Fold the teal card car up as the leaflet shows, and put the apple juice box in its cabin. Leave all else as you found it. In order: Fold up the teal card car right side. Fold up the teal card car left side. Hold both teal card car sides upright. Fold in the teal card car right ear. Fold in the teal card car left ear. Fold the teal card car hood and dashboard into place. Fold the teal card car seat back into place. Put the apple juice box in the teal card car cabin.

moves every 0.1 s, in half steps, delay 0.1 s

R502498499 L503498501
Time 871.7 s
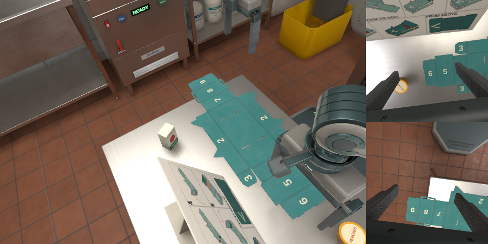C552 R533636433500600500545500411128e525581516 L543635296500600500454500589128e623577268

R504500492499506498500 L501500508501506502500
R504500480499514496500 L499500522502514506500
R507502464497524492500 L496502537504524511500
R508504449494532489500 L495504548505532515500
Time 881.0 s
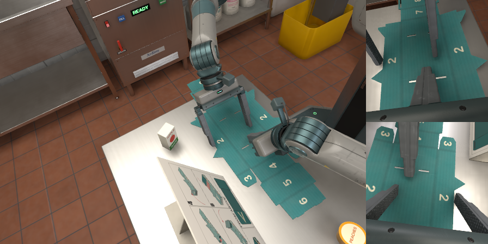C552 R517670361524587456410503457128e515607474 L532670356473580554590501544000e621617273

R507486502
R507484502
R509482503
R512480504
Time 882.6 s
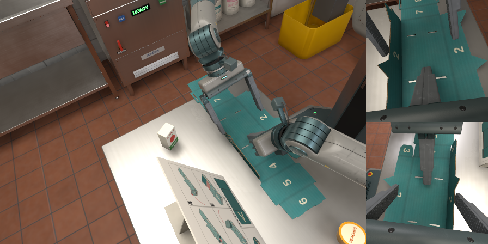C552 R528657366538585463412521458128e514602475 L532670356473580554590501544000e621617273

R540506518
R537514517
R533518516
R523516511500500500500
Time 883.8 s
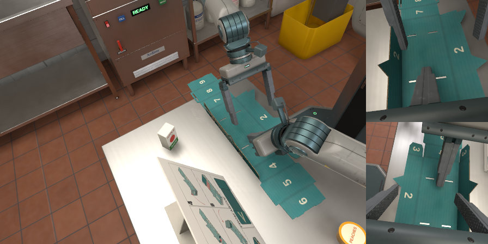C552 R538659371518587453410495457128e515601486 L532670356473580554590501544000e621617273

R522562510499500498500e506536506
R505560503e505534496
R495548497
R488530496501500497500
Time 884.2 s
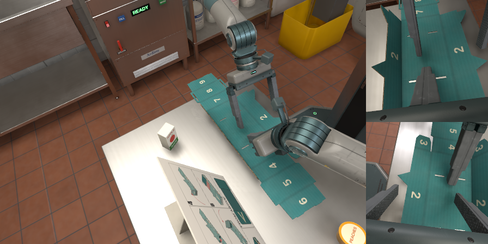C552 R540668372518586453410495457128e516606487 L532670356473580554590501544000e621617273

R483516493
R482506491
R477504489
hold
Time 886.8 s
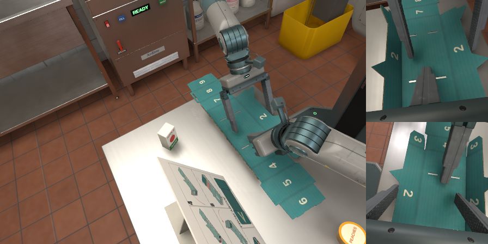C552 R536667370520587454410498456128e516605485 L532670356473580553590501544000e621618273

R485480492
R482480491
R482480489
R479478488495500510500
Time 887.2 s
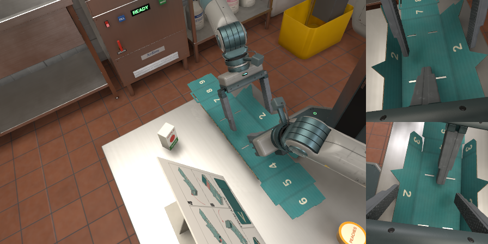C552 R534663369520587454410498456128e515603484 L532670356473580553590501544000e621618273

R477478489493500517500
R475476487489500523500
R473478488487502525500
R472478486487502523500
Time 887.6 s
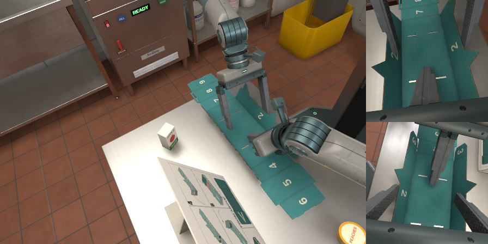C552 R530660367511586450411486456128e515602485 L532670356473580554590501544000e621618273

R470482487490500520500e499488504
R468490485494500513500
R465502484
R465512484
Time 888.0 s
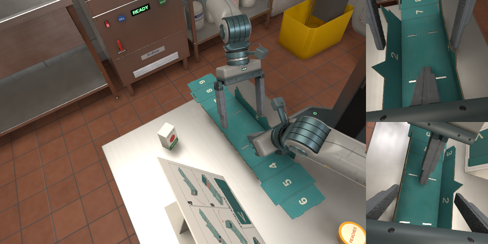C552 R524658364504584446413476457128e515600485 L532670356473580553590501544000e621617273

R467520484
R475522489505500490500
R485520494510500480500
R496520499515502470500
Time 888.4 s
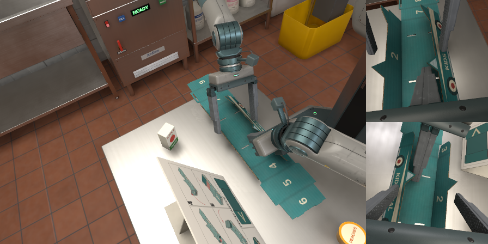C552 R521662362510586449411485457128e515602482 L532670356473580554590501544000e621617273

R507522502516500465500
R523520505505500471500
R535518505491500480500
R546520499479500486500
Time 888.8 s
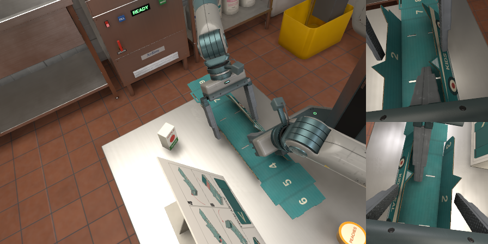C552 R523664363523585452410500456128e515605480 L532670356473580554590501544000e621617273

R548520492473500488500
R539524485
R525524481488500496500
R514522485
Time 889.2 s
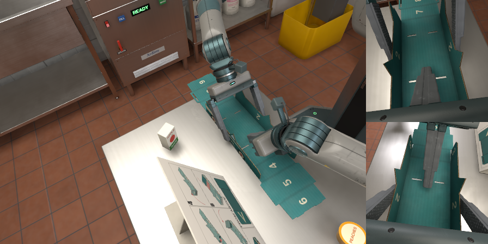C552 R530668361528577443410500456128e517612484 L532670356473580553590501544000e621617273

R506518492
hold
hold
hold
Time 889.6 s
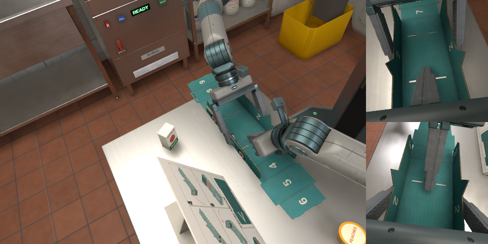C552 R531670360528576442410500456128e517614483 L532670356473580553590501544000e621617273

hold
R502504499500500500490
R502504499500500500490
R504504501500500500494
hold
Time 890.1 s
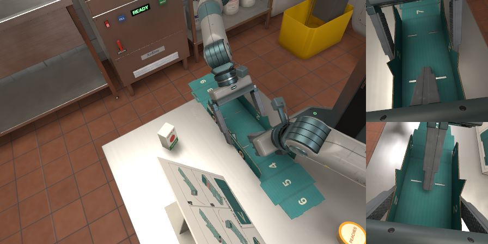C552 R530670360528576442410500456121e517614483 L532670357473580554590501544000e621617273

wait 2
R504504499 L506502492
R502504499 L511478482494500496500
L520446464487496492500
L525414449477494487510
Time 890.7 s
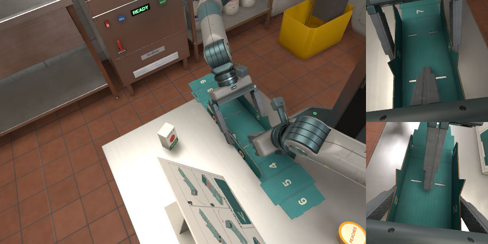C552 R530670360528576442410500456121e517614484 L533667354475582552590500545000e621615272

L533406434469490483509e490398482
L542416423466490480540
L551440407466490480540
L557466399466490480540
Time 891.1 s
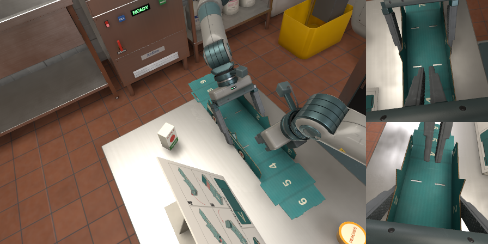C552 R530670360528576442410500456121e517614484 L539653342481592534587500550010e621599269

L556510401463490478540
L547548415465490478540
L532574445473492484540
L518582471484494491540e492524507
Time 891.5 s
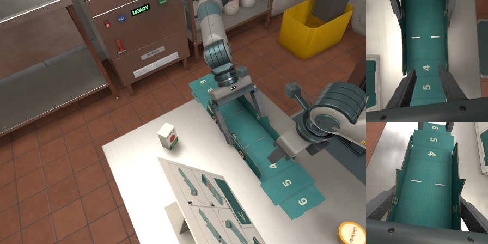C552 R530670360528576442410500456121e517614484 L547656328489598517584500554064e623595267

L508576491492498496540
L501566497495500497538
L493566498494504500500
R499504498 L478534497495510504500
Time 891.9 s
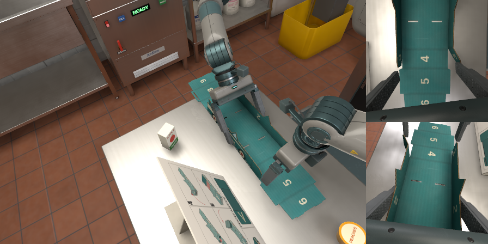C552 R530670360529576442410500456121e517614484 L548670326494599513583498555128e622600269

L479504501497518503500
L488498508499524503500
L498498513499520503500
L504498513501512502472
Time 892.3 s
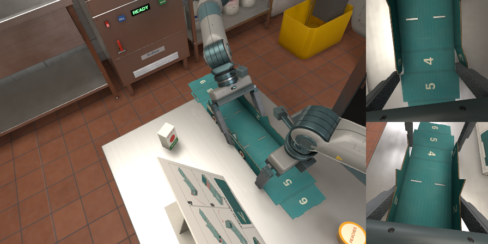C552 R530670360528576442410500456121e517614484 L545670326494599513589500545128e620600270

L503498516
L497500518500500500460
L492498526500500500472
L486500534500500500475
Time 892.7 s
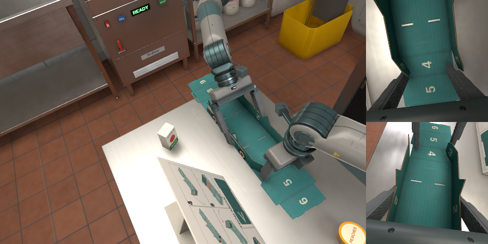C552 R530670360529576442410500456121e517614484 L545670329494599513590500544072e618600271

L482498542
L480498547500500500491
L477498550
L477498552e454498534
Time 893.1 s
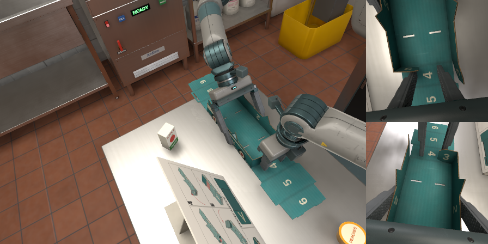C552 R530670360528576442410500456121e517614484 L542670336494599513590500544046e612601275

L482500540
L491498524500500500517
L497498509
hold
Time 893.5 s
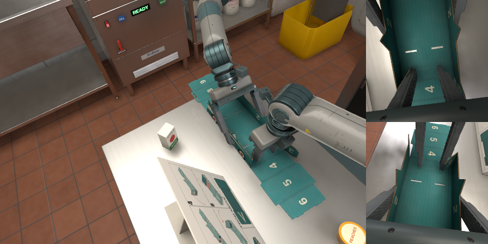C552 R530670360528576442410500456121e517614484 L539670342494599512590500544061e608600278

hold
L502498499501500502514
hold
hold
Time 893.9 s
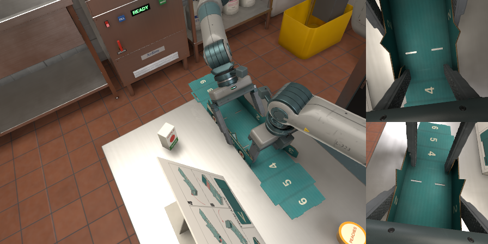C552 R530670360528576442410500456121e517614484 L539670342494599513590500544077e608600278

L500496500500500500500
L500490500500500500483
L502472499
L504450494500500500477
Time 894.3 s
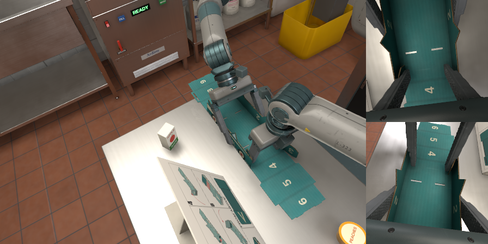C552 R530670360528576442410500456121e517614484 L539669342494599513590500544060e608600278

L510420486
R502502499 L515402474502496499500
R503494501497500499500 L520402460508486497500
R503484501495500497500 L528422446513474496491
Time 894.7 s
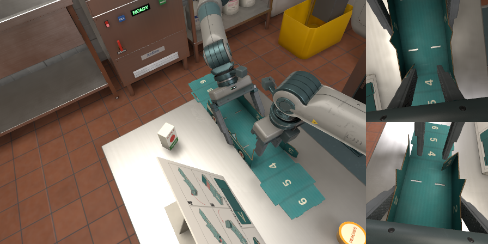C552 R530670360528576442410500456121e517614484 L540654338493599514589499546046e611592275

R501474502492500496500 L535444434517464494500e565482455
R501468502492500496500 L541460425519460494488e577488451
R501466502491500497500e500494513 L542472418518460492500
R501468502491500497500 L544484416518460492487
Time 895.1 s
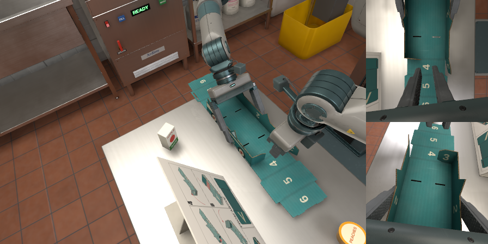C552 R530666360530573438410500456121e518614486 L547646326493597522576491564025e624589267

R497476509 L542492417519460494500
R494488519 L542500417519460494488
R492496526 L542506417519460494500
R490498527499500498500 L544510416518460492500
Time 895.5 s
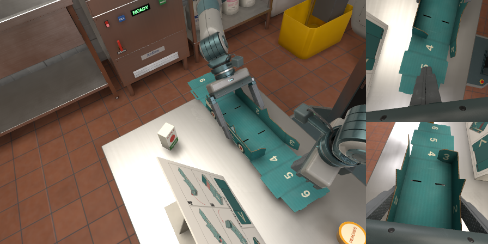C552 R529663362531571436410500456121e518613490 L552646314491595530561482577000e639592260

L542516417519460494500
L541524421519458494500
R501498502 L536540431519460494500e571518485
L528556446518460492500
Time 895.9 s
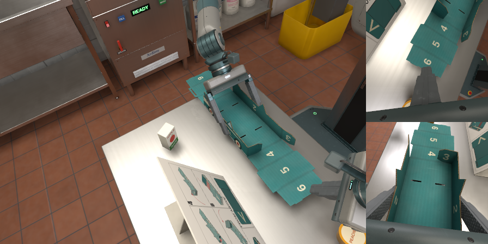C552 R528663364531570436410500456121e519613492 L560650298485591539538468587000e654595256

L511570477519460494500
L498580507517460494500
L487572530513470496500
L484560539508480497500
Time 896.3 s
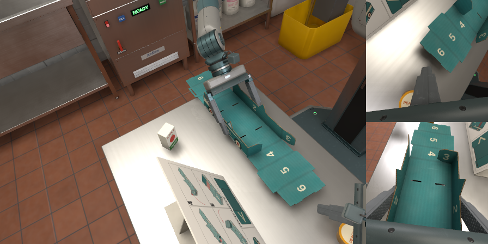C552 R528663364531570436410500456121e519613492 L561663296479587545516458589000e659601256

L481542544
L483530544
L487516532
L495506516
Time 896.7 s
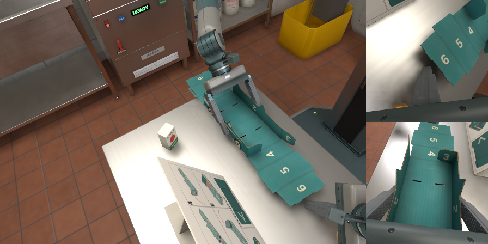C552 R528663364531570436410500456121e519613492 L558669303478587545513457589000e656605257

hold
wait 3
R501498504
L503496501
hold
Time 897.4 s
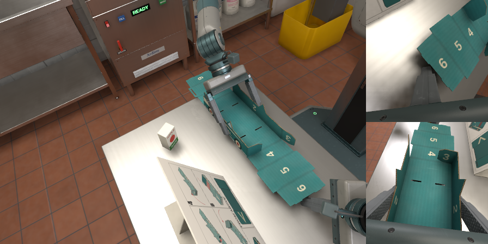C552 R528663364531570436410500456121e519613492 L557669304478587545513457589000e656605257

hold
hold
hold
L510482486
L520462470
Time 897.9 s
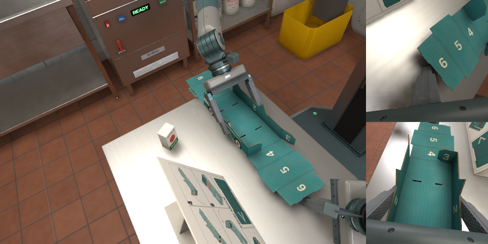C552 R528663365531570436410500456121e519613492 L558669303478587545513457589000e656604257

L529432461498502501500
L532414468496508501500e518456492
L528414495491520503500e503458495
R501500502501500502500 L523428524487530504500
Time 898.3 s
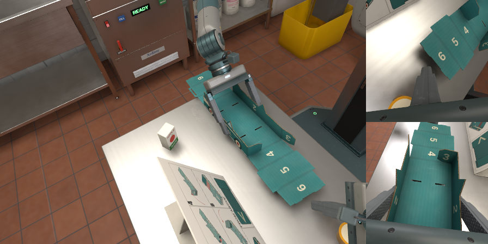C552 R528663365531570436410500456121e519613492 L563656297479587544517459590000e661598255

R501508502503500503500 L516450549483538506500
R503516501506500504500 L513464563481540506500
R503524501508500504500 L511476570480542504500
R503526501509500503500 L511482572480540504500
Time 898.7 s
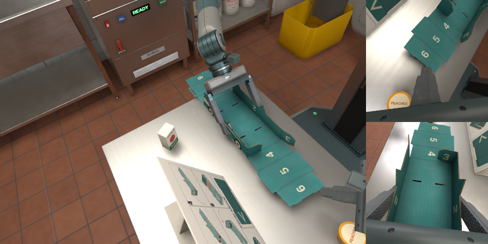C552 R528665365530572438410500456121e518613491 L565650305484591539535468588000e656595256

R503528501510500505500 L510488575481540506500
R502526499510500505500 L508492575481540506500
L508496575483542506500
R503508501 L506500574483542506500e436486517
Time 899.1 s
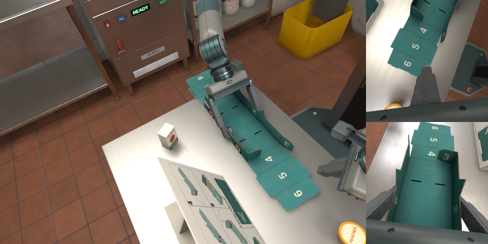C552 R528670364528576442410500456121e518613488 L566648317490594532556479580000e647593258

L506506574483540506500e435488520
L505514572481540506500
L504524570481540506500
L501532567481540506500
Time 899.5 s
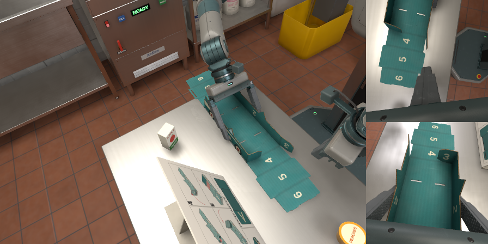C552 R528670364528577442410500456121e518613488 L567650330493597523575489566000e636592261

L501542559481540506500
L499550553483538506500
L496562544487528504500
L493570536
